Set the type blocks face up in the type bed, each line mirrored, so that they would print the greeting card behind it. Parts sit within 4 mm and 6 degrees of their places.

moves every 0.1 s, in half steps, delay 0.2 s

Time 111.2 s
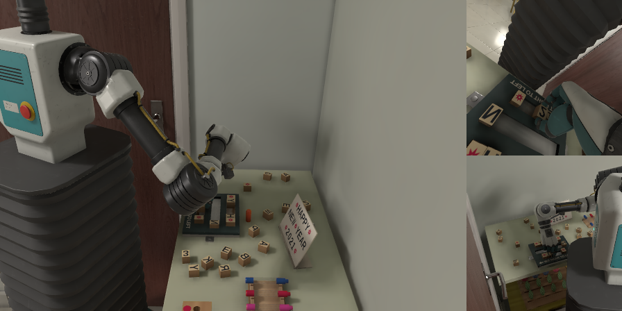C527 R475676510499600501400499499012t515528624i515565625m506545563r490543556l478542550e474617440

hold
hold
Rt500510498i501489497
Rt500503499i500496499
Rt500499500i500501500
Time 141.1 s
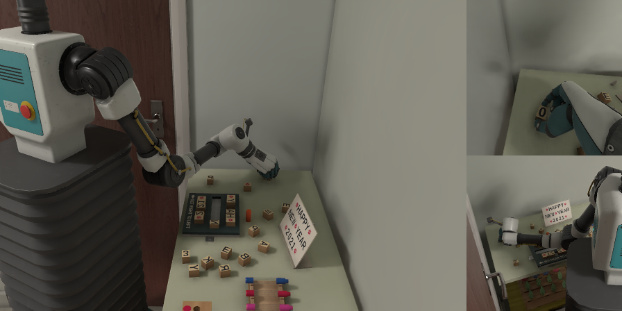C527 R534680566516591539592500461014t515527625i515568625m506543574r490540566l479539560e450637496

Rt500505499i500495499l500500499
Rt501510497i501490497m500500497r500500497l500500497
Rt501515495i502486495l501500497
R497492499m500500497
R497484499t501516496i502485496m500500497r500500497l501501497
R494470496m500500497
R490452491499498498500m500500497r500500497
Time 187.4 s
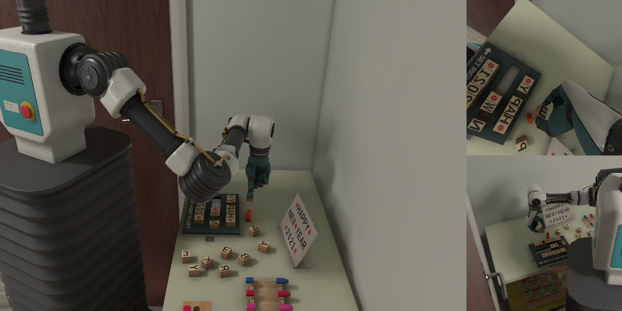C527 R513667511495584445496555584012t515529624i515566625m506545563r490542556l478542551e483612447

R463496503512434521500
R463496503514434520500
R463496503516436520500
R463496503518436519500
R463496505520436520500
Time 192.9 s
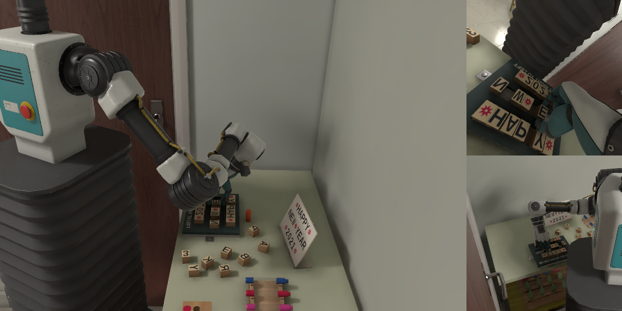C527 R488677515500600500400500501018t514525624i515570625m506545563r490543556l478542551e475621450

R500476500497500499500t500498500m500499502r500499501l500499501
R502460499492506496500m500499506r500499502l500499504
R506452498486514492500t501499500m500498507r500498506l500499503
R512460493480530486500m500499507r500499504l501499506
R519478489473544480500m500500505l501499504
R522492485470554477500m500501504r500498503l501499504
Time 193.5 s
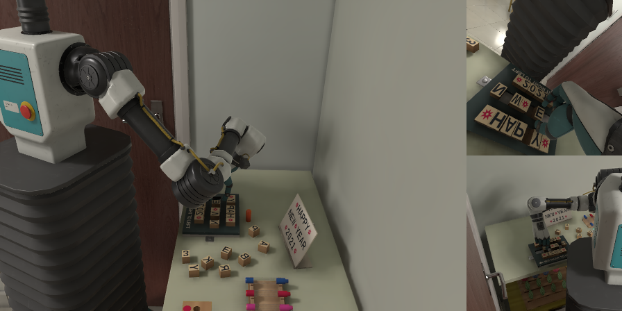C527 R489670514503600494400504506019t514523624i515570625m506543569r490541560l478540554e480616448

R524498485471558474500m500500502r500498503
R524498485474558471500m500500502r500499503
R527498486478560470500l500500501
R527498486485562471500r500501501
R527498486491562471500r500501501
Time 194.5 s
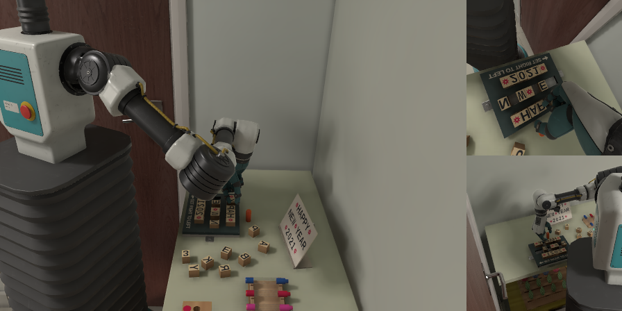C527 R502669506516587453460549577019t515523624i515571625m506543574r490540565l478539560e486599435

R524498495505562468500
R524498495510562469500
R525498497513562472500
R526498497516562473500
R527498498519562476500
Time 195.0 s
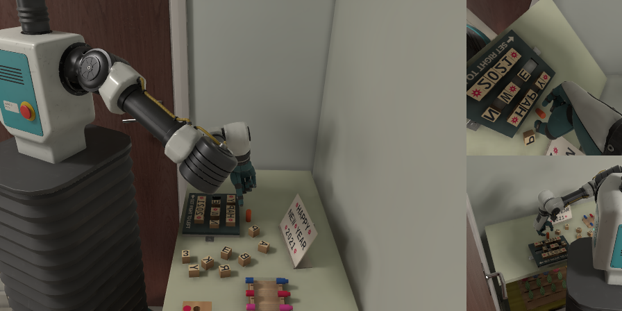C527 R508669504514586450516547587019t515523624i515571625m506543574r490540566l478539560e485596430

R529496498521562477500
R529496498525562480500
R530496500527562481500
R529498502529562485500
R529498504529560485500
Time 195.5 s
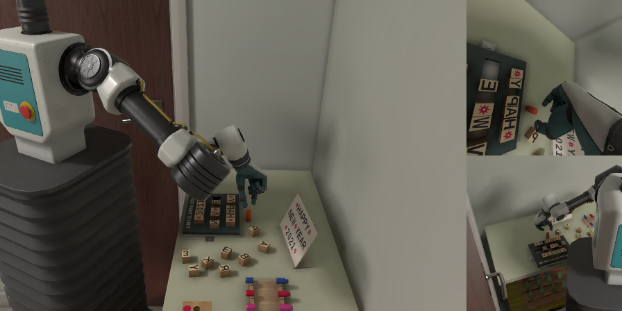C527 R515668503507592461565525571019t515523624i515571625m506543574r490540566l478539560e481598427

R528498507527556486500
R524498506521550488500
R517496506516540492500
R511496507511528494500
R508498504507516495500
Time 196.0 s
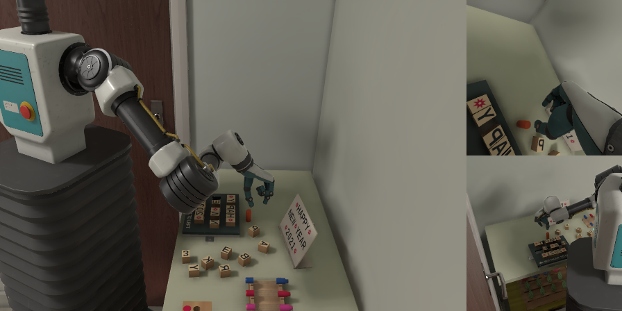C527 R522669505503598480593504537019t515523624i515571625m506543574r490540566l478539560e473609429

R503498503503508497500
R501498502
hold
hold
hold
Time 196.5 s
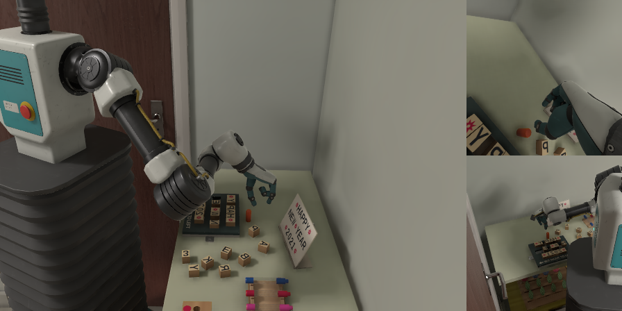C527 R523669505504599484596500526019t515523624i515571625m506543574r490540566l478539560e471612430

B496500500
B487500499
B474499499
B462498498
B450498498
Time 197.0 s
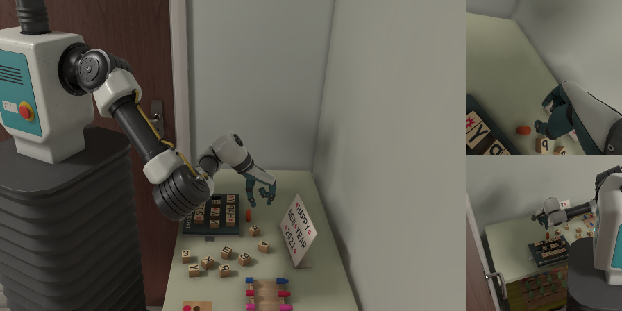C527 R522669502504599483596501526019t515523624i515571625m506543574r490540566l478539560e469612425

B441498497
B436498497
B435498496
B435498496
B438498497
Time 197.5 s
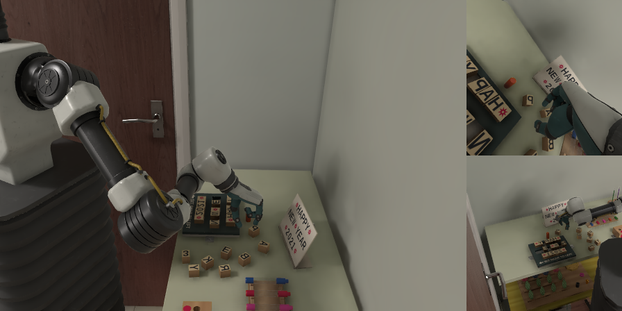C527 R508669471504599484597500526019t515523624i515571625m506543574r490540566l478539560e456612396

B443498498
B452498498
B462499498
B474499498
B487500499
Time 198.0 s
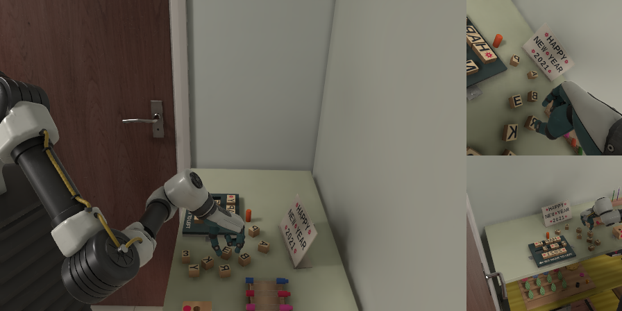C527 R497668444504599484597500525019t515523624i515571625m506543574r490540566l478539560e443613371

hold
hold
hold
hold
hold
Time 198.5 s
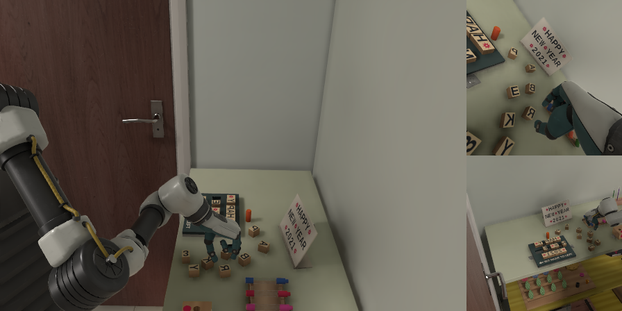C527 R496669443504599484597500524019t515523624i515571625m506543574r490540566l478539560e442613368

hold
hold
hold
R500498504503500501500t500499500i500501500
R500498506504500500500
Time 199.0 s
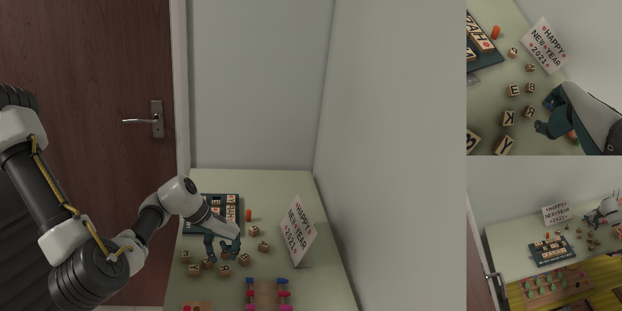C527 R495669441504599484597500524019t515523624i515571625m506543574r490540566l478539560e442612367

R501500508509500501500
R502504510511500502500
R501508508510500503500
R498510507
hold
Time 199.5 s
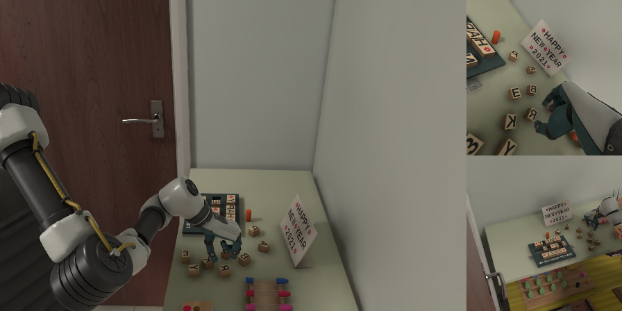C527 R496670443503600490597500525021t515522624i515572625m506543574r490540566l478539560e444609366

hold
hold
R501504502
R503512501
R503520501
R503524501500498500500
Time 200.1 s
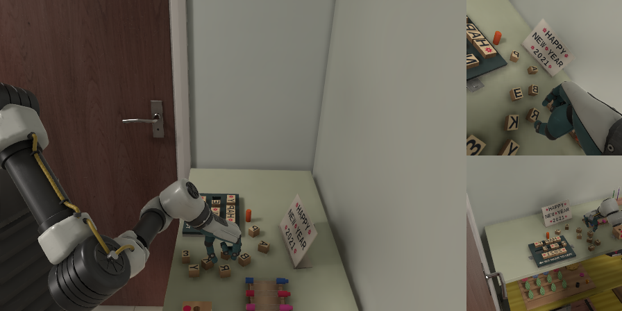C527 R496671443502600491597500524021t515522624i515572625m506543574r490540566l478539560e441612367

R501528502
R499526503
R498522501
R498514501
R499506503
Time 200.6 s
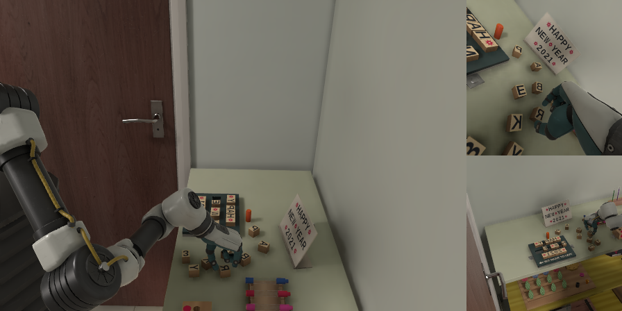C527 R496678443502600491597500525021t515522624i515572625m506543574r490540566l478539560e436618369

hold
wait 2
Rt500504500i500496500
hold
Rt500504500i500496500
Rt500503500i500496500
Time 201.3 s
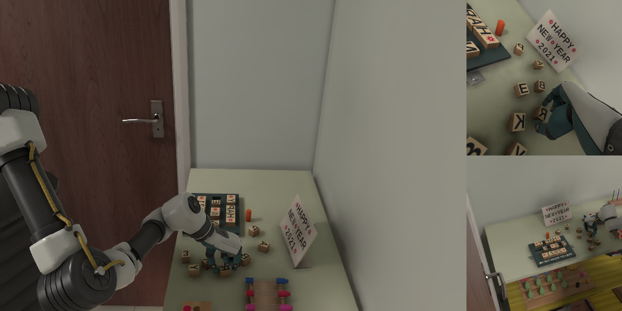C527 R496679443502600491597500525018t515523624i515570625m506543574r490540566l478539560e435619369

Rt500503500i500496500
Rt500503500i500496500
Rt500501500i500498500
Rt501507498i501493498m500500498r500501498l501500498
Rt501512497i502488496m500500497r500500497
Rt501513497i502487496m500500497l501500497
R499494503t501514496i502487496m500500497r500500497
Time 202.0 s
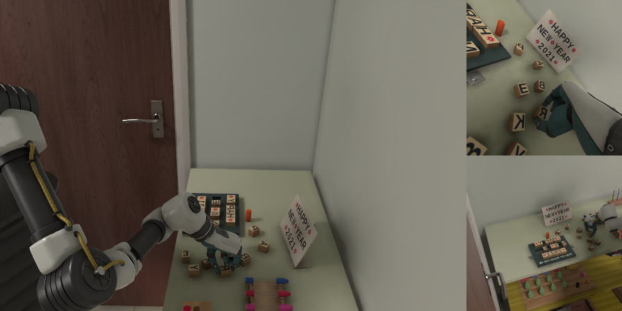C527 R496679443502600491597500525012t515527624i515565625m507543572r490540564l479539558e435619369

R499486503m500500497r500500497l501500497
R498470507m500500497r500500497
R497454514500502500500t501513497m500500497r500500497l500500498
R496446536m500500497r500501497l500500498
R493446562500506500500
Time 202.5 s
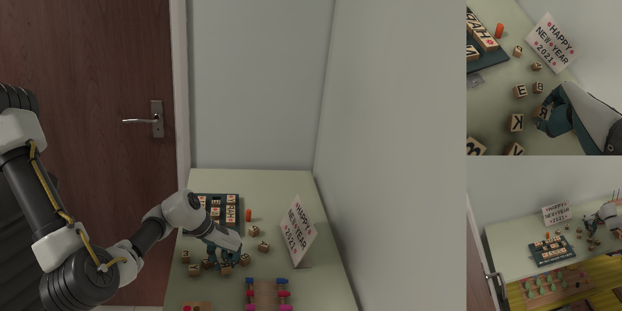C527 R496675444502600491597500525011t515528624i515565625m507543568r490540560l479539555e438616369

R491458591500508500500m500500497r500501498l500501498
R487474609500510500500
R485488619500508500500
R485496619500508500500m500501499r499501499l500501499
R485498619500510500500
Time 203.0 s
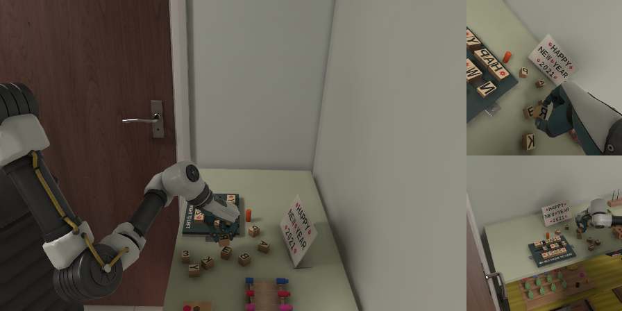C527 R494667464501600492598500519011t515528624i515565625m507543564r490541557l479540552e428635396

R486498616499510498500
R486496616499510498500m500501499r500501499l500501499
R484496617499508498500
R484496617500508500500
R485496614500510500500
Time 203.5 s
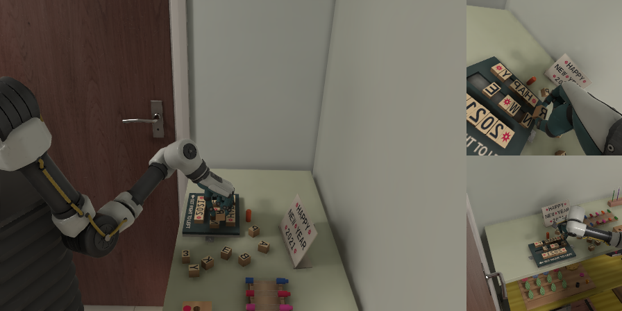C527 R491667493501600491599500511012t515528624i515565625m507545563r490542556l478542551e418639433

R487496614502510499500
R485496610502510499500
R485500597502508499500
R487504580500506500500
R490510553500504500500
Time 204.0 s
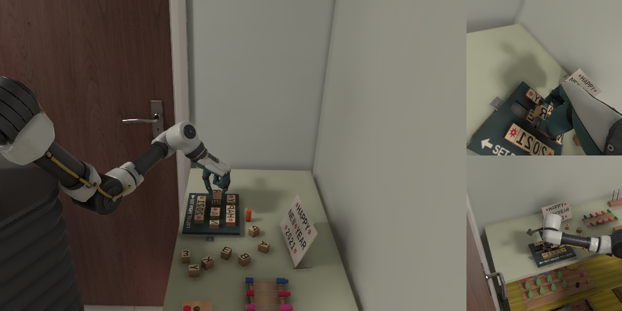C527 R488667519500600491600500503012t515528624i515565625m507545563r490542556l478542551e416628458

R494510530
R496510512
hold
hold
hold
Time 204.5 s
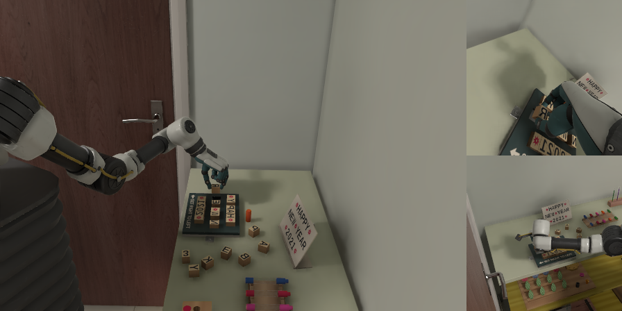C527 R487670527500600491600500501012t515528624i515565625m507545563r490542556l478542551e416622465

hold
hold
hold
hold
R499496496
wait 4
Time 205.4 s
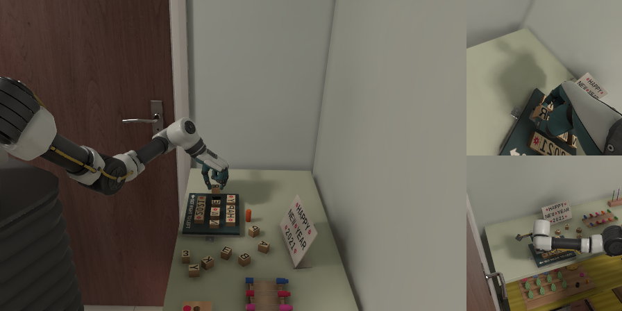C527 R487670527500600491600500501012t515528624i515565625m507545563r490542556l478542551e416623465

R500496496500502500500
R502498493500504500500
R504500492500504500500
R500502496
R499504498
R497506499
R497508499
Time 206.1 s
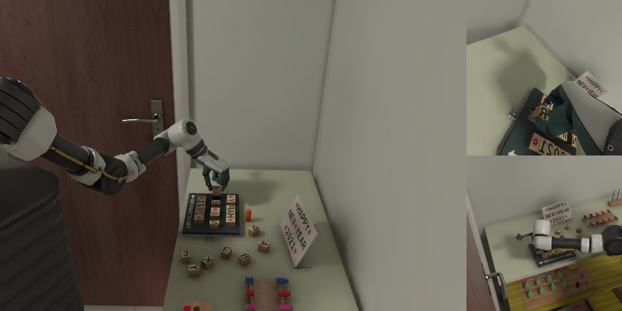C527 R488671526499600491600501499012t515528624i515565625m507545563r490542556l478542551e417623464

R497508499
R497510499t502514496r500501500
R497510499
R497508499
R497506499
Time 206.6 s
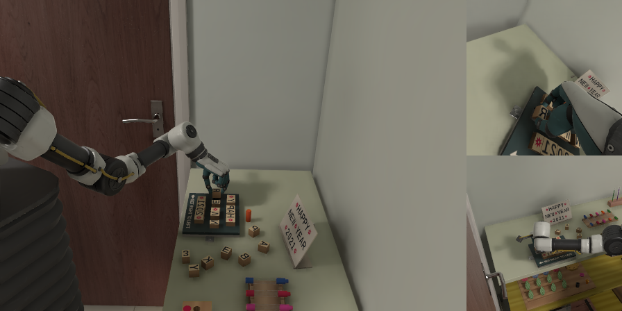C527 R488674526499600491600501499012t516528624i515565625m507545563r490543556l478542551e417623464

R497504499
R497504499
R498506501
R496508501
R497506503
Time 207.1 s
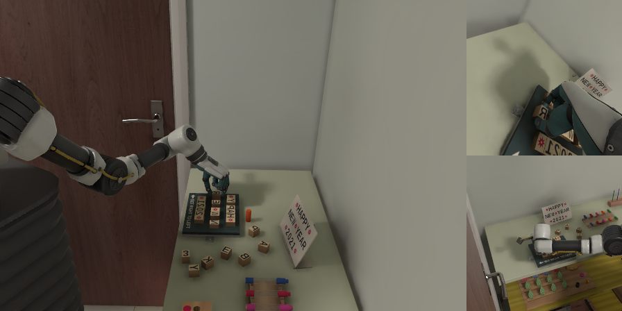C527 R488676526499600491600501499012t516528624i515565625m507545563r490543556l478542551e417623464

R496502501
R498498501
hold
hold
Rt501510498i501491498
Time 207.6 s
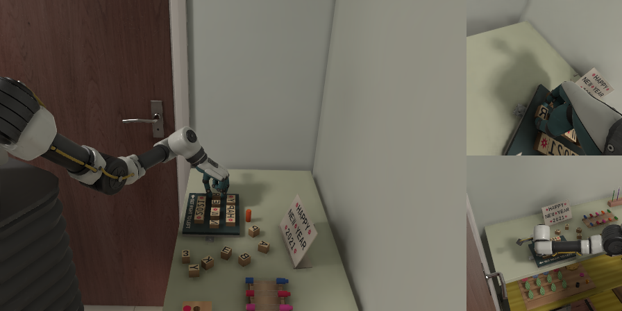C527 R488677526499600491600501499012t515528624i515565625m507545563r490543556l478542551e417622465

Rt500503499i500497499
Rt500499500i500501500
Rt500497500i500503500
Rt500497500i500503500
hold
Ri500502500
hold
R497494499
R497488499i501502500
R497478497i500501500m500499502r500499501l500499501
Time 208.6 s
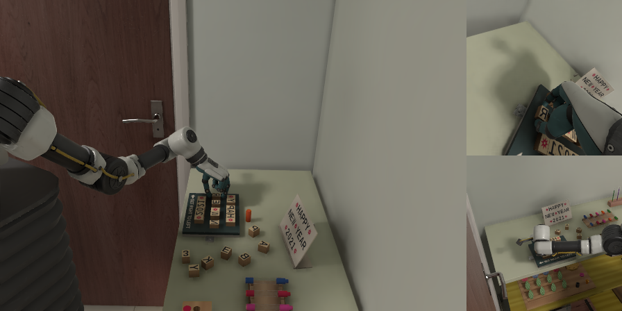C527 R488678526499600491600500499018t515524624i515569625m507545563r490543556l478542551e417622465

R497462493t500499500m500499506r500500503
R495452481m500498507r500499504l501498505
R491456452502498499500i500501500m500499507r500497505l501499503
R485474420502496499500m500500506r500498506l501499506
R485488397503496501500r500500504
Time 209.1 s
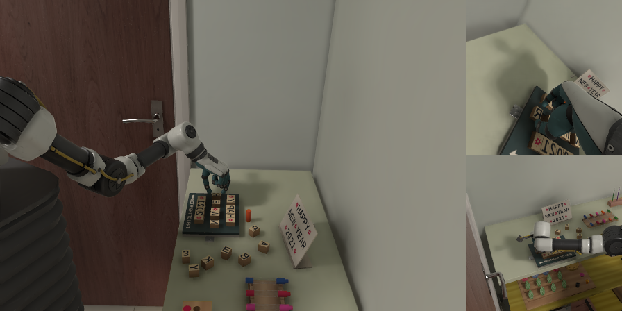C527 R488671524500600491600500499018t515524624i515570625m507543569r490542559l478540554e415626461

R483492387503496501500r500501503l500499504
R483496385504496500500r500500502l500500502
R481496385504494499500
R481496385
R481496385502496499500m499500501
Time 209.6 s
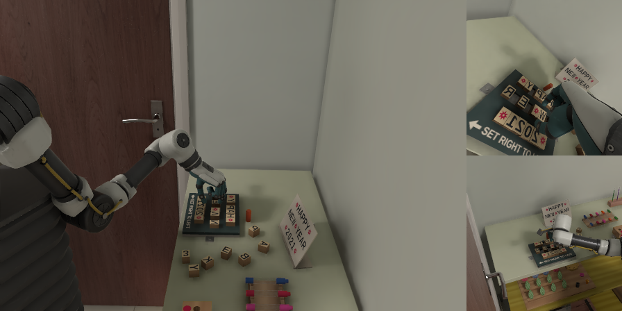C527 R484669499499600495600501503019t515523624i515571625m507544573r490541565l478539559e411639436

R481498385503496501500
R482498387503494501500
R481498385503494501500
R482498387504496499500
R482498389504496499500
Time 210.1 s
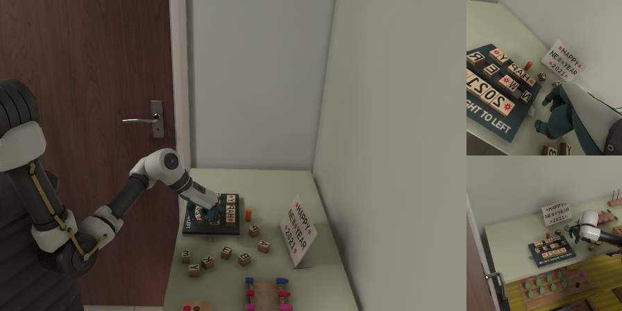C527 R480669471500600497600500507019t515523624i515571625m506543574r490540566l478539559e412642403

R483498397503496501500
R486500416503496501500
R488504434
R492508460501498502500
R494508479
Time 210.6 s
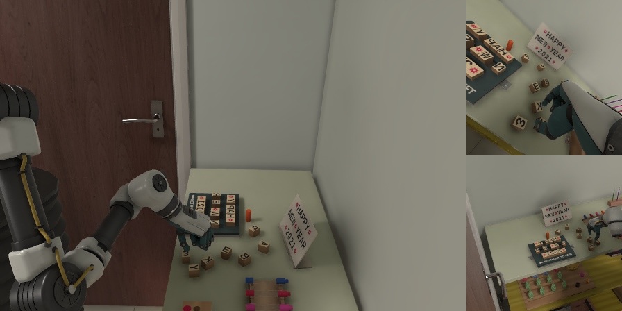C527 R476669447500600500599500511019t515523624i515571625m506543574r490540566l478539559e422625367

R497504493
hold
hold
hold
hold
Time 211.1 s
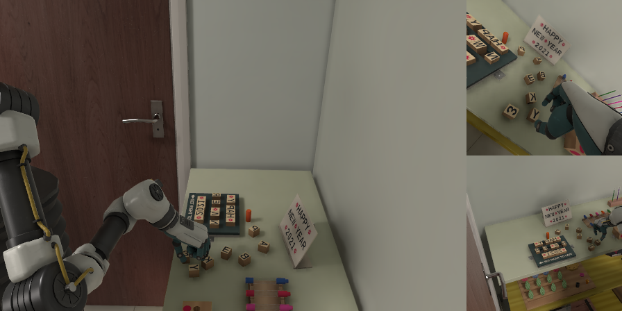C527 R475670442500600500599500512019t515523624i515571625m506543574r490540566l478539559e425620363

R500500504
R500500506
hold
hold
hold
R501504504t500498500i499501500
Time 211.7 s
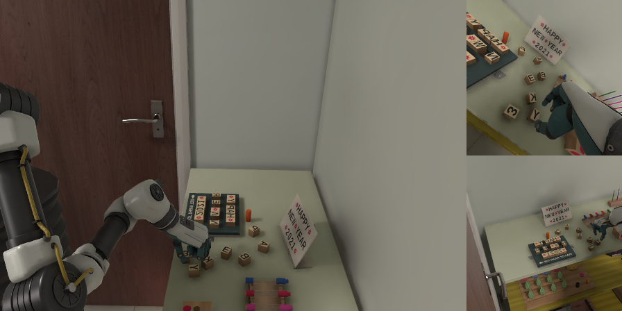C527 R476671443500600500599500512019t515523624i515571625m506543574r490540566l478539559e424621363

R501512504
R501520504
R501526502499500498500
R501528502
R499528503
R499522503
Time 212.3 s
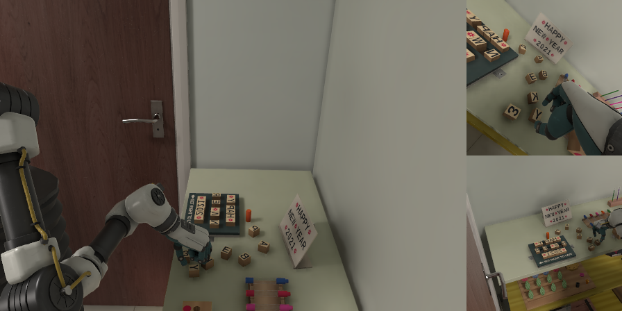C527 R476675443500600500599500512021t514522624i515572625m506543574r490540566l478539559e420624365

R499514503
R499506503
hold
hold
hold
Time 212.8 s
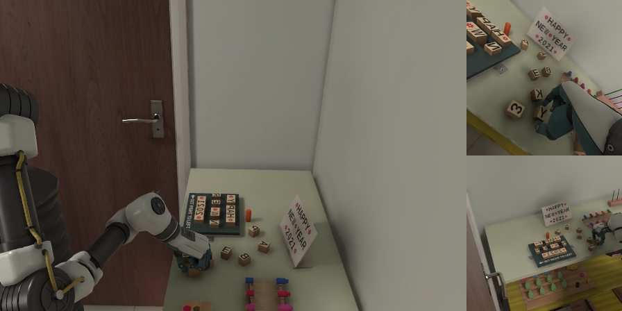C527 R476680443500600500599500512021t514521624i515572625m506543574r490540566l478539559e417627367

Rt500505500i500497500
hold
Ri500497500
Rt501503500i500497500
Rt501503500i500497500
Ri500497500
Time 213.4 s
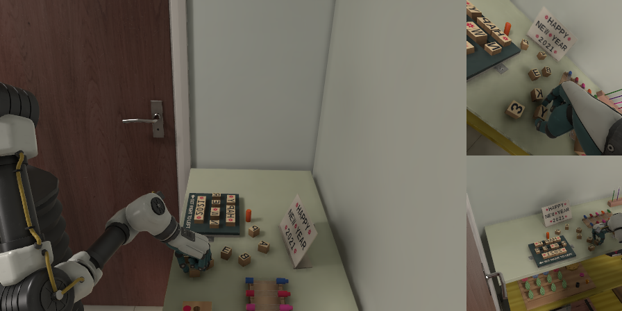C527 R476679443500600500599500512015t515526624i515570625m506543574r490540566l478539559e417627367

Rt500503500i500496500
Rt500501500i500499500
Rt501506499i501494499m500500499r500500499l501500499
Rt501511497i502489497m501500497r500500497l501500497
R499492503t501513496i502487496
R499484503t501513496i501486496m500500497r500500497
R501468508m500500497r500500497l500500498
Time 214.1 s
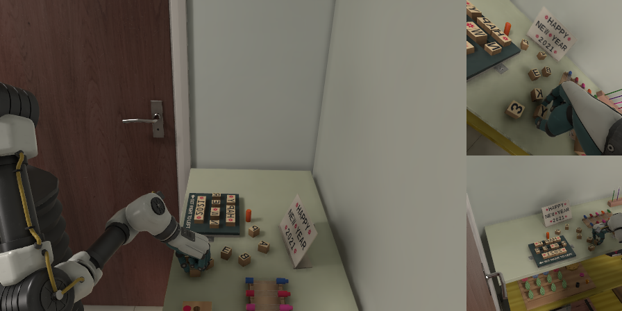C527 R476679443500600500599500512011t515529624i516567625m506543572r490540564l479539558e417626367

R503452518i501487497m500500497l500500498
R508442544500502500500m500500497r500500497l500501498
R511446575500504500500m500500497r500500497l501501498
R516462605500506500500
R517480620498506501500m500500497r500501497l500501498
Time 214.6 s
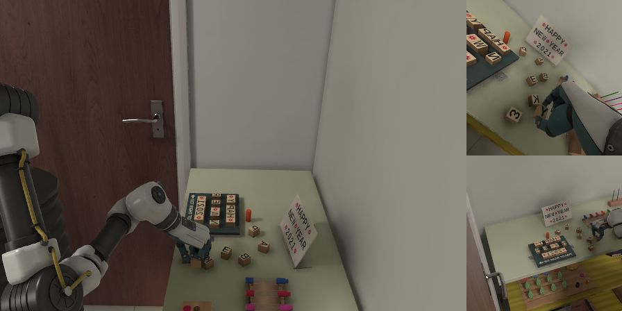C527 R477670448500600500599500511011t515529624i515567625m507544568r490540560l479540554e420630373

R517492626498506501500
R517496626
R516496624500504500500m500501498r499501499l500501499
R518496623500506500500
R518496622501506497500
